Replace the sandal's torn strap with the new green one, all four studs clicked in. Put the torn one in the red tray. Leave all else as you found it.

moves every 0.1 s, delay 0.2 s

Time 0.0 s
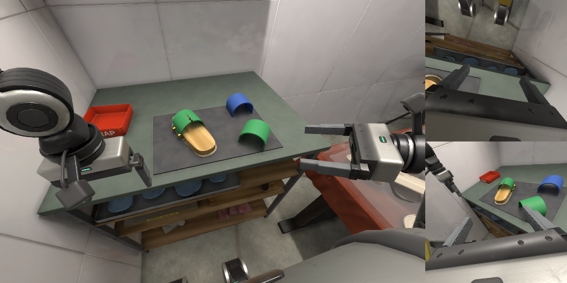C547 R549565305416534543547506588110e581599234 L449581287500600500404500474110e408478253

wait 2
L502501501500501500500
L504502502500502501500e500505506
L507503504500502501500e498508510
L510504506500503501500e498511514
L514504508501504502500e499514517
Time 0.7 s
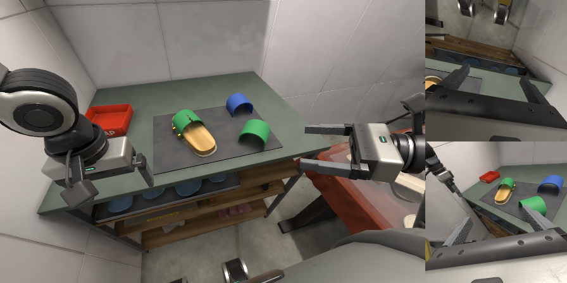C547 R549565305416534543547506588110e581599234 L451582288499600500403499476110e408478254

L518505509502504502500e499519520
L522505512503503501500e498522521
L525503515505502500500e498526523
L528502517506501498500e498530523
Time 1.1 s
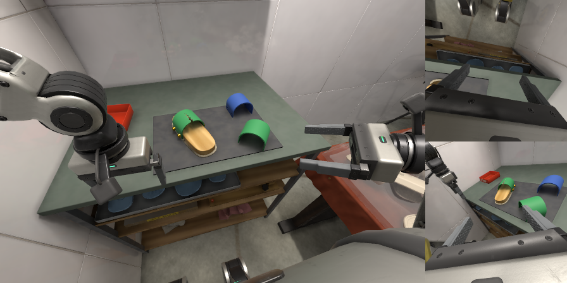C547 R549565305416534543547506588110e581599234 L457584291497600502402497481110e408485262

L532500520507499497500e498532523
L534498522509497495500e500538523
L535494524510494493500e500541521
L533491527510491491500e500544518
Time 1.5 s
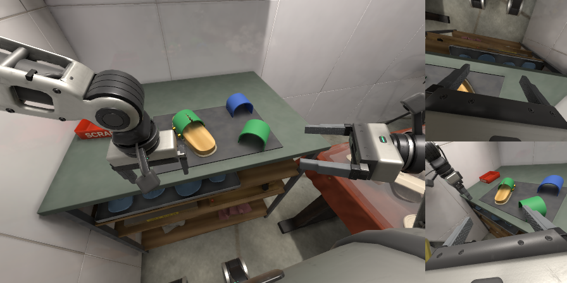C547 R549565305416534543547506588110e581599234 L470584299500599511402502481110e408497272

L530488529510487490500e502546516
L525486530509483488500e503549513
L518485532508479486500e503550509
Re499500499 L510485533507476486500e503548505
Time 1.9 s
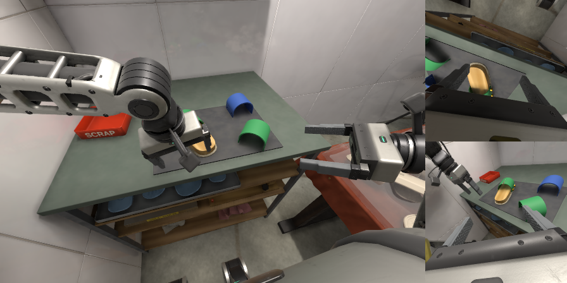C547 R549565305416534543547506588110e581599234 L484580310510596526408519467110e408516280

L501487532505473486500e505546502
L493491530503471486500e504546498
L485495528501471487500e506544496
L479500525499471489500e504540493
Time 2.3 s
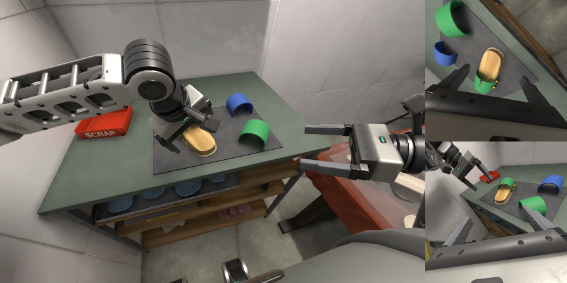C547 R549565305416534543547506588110e581599234 L487574324517591539432539438110e410536283

L475505521498471490500e505537492
L473508516497472491500e505533491
L473511511496475492500e505529490
L475512508496478494500e505524491
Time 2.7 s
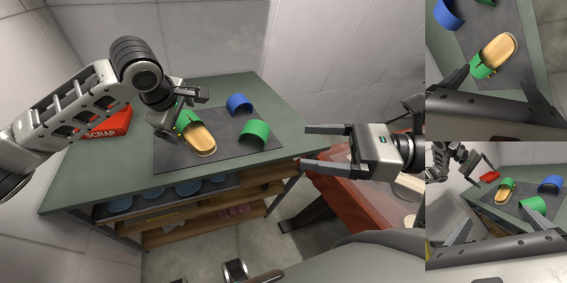C547 R549565305416534543547506588110e581599234 L478574334514589544472546415110e412554280

L478512505496482496500e504519492
L482510503497486497500e503514494
L487508502498490498500e502510495
L493505500498494499500e501506497
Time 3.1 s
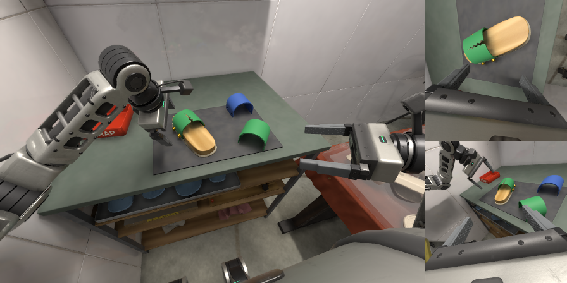C547 R549565305416534543547506588110e581599234 L467579338508591541503541409110e414565276

L498501500
hold
hold
hold
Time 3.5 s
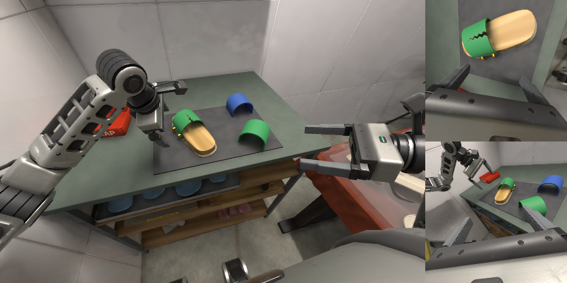C547 R549565305416534543547506588110e581599234 L465581338507592540511539409110e415568275

B504500503
B513500508
B521500513
B519500511
hold
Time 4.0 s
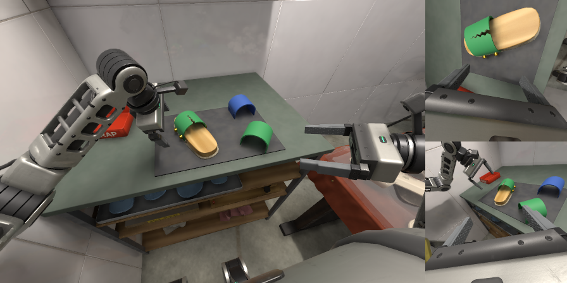C547 R549565306416534543547506588110e581599233 L465581338506591540511539409110e415567274

hold
hold
hold
hold
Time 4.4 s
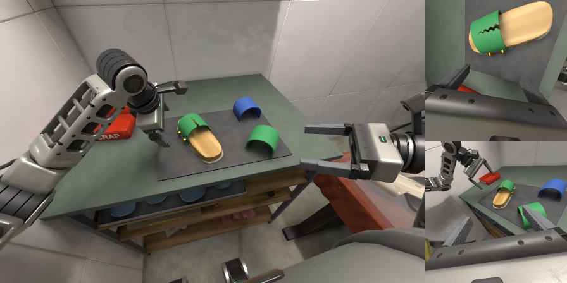C547 R549565305416534543547506588110e581599235 L465581338507591540511539409110e414567275

hold
R493502507500497498500 L501501502499499499477
R484504516501493496500 L501503504498497498460
R476506525501489494500 L501505505497496498460
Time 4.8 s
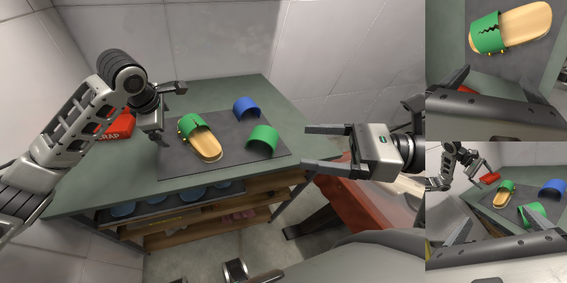C547 R549565306416534543547506588110e581599234 L465581338507592540511539409110e415567275

R471508531501486492497 L501505505496496498462
R468509534501485491500 L502506505495495497500
R467508535501485491500e509487555 L502508505495494497491
R468508534502485491500e502485556 L502509504495493497500
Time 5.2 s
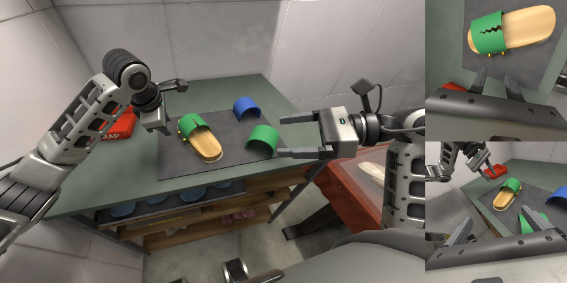C547 R538568317413542528531501595107e587597248 L465583340507593535517534407038e417567276

R468508534502485491500e496484556 L502510502495493496500
R468509535501485491500e489482555 L502511501495493496500
R468509535501485491497e481480553 L502511500494493496500
R469508535502485492500e475479550 L502510500494493496500
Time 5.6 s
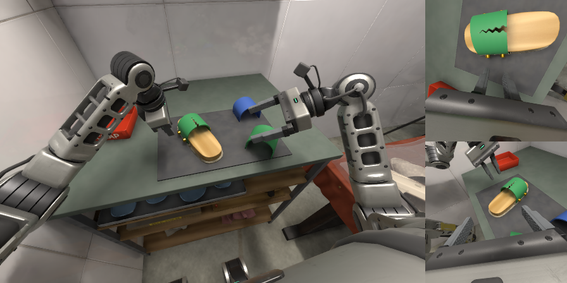C547 R524572332416553509508497600107e589591272 L466587341509595529529525407029e420568277

R468508535502485492500e470478548 L502511500495493496500
R468508535502484491500e470471546 L503511500495493496500
R468508535502484491500e470465543 L503511500494494496500
R469508535502485492500 L502511500494494497500
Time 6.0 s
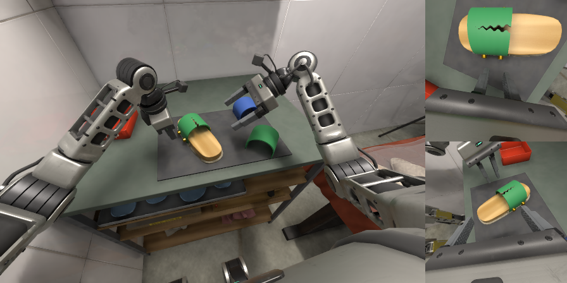C547 R510576347423563491484495599104e579582294 L467592341512597522539515409029e422570277

R469510533502485492497 L502511500495493497500
R471514522502485491497 L502508500496494497500
R475518510502486491500 L502507500496495497500
R482518501501488494500 L501505499497496498500
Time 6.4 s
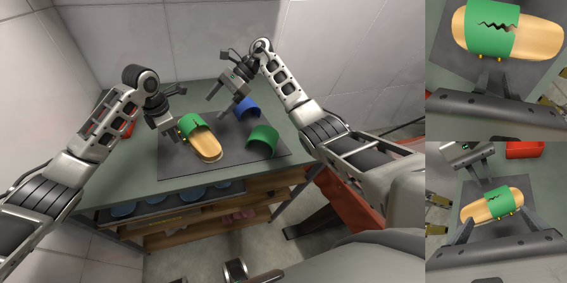C547 R498580361436573476461497592101e564566311 L468596341515598515549506413029e425571277

R488514497501492496500 L501504500498498499500
R494509497501496497500 L501503500499499499500
R497504498 L501501500499499499500
R498501499500499500500
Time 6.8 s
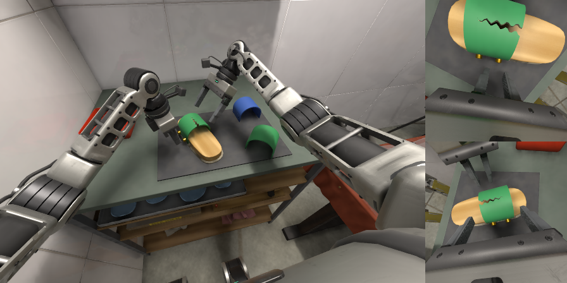C547 R491587361446578468448500586101e552559316 L469598341517598512553501415029e426572277

R499501500 L500500500
hold
hold
hold
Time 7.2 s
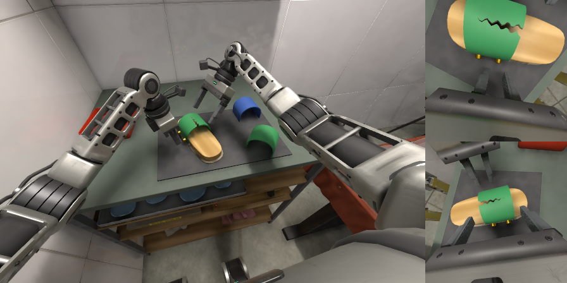C547 R490588361448579467446500584101e550558316 L469599341518598511553500415029e426572277

R495505498500500500497 L504506503498500503497
R489510495500500500490 L508512506496500506494
R488514494 L510513507496500507500
R490513495 L509511506497500507500
R494508496 L505507503498500504500
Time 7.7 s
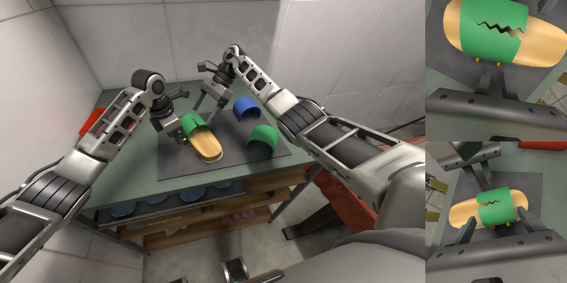C547 R488590360448579467446500584091e549559315 L471601343514599508553500415023e429570279

hold
hold
R500499501500500500478 L500500500500500500476
hold
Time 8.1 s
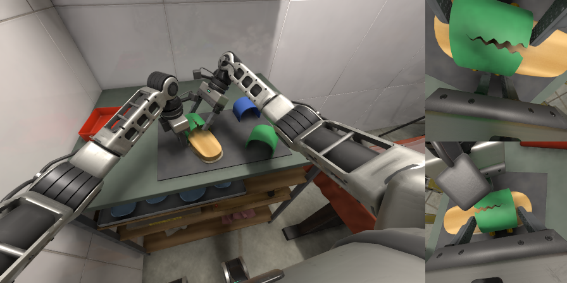C547 R485594358448579467446500584091e548562314 L473604344507600505553500415023e434568281

R500500500
hold
hold
hold
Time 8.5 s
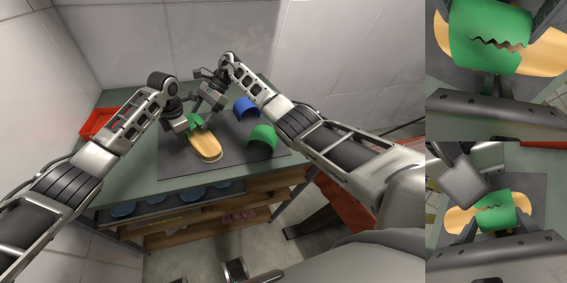C547 R485593359448579467446500584078e548561314 L473604344508600505553500415011e434568281

R500507500 L499500499
R500513500 L498500498
R501514500 L494501497
L490500495499500501500
L486500494498499502500
L484501494
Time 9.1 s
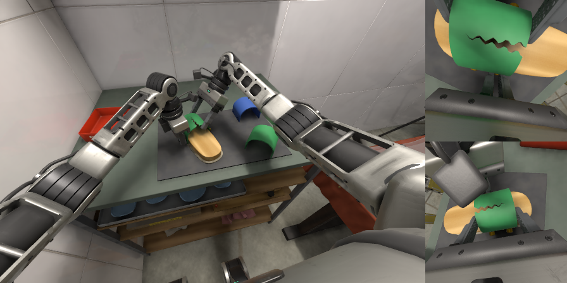C547 R485594359448578467446500584078e548561315 L473604344508599506554501416011e433569281

L491500498499500502500
hold
hold
hold
